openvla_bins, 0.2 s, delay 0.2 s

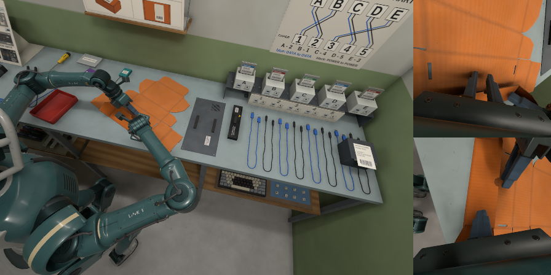R -301 -38 870, -31 3 95, 26 -96 11, 0. L -350 -123 927, 39 55 73, 70 33 -63, 19. Base. Camera 779, 8 -51 -86

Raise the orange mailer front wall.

135 117 104 102 133 166 2 128 128 128 128 128 128 47 128 128 128
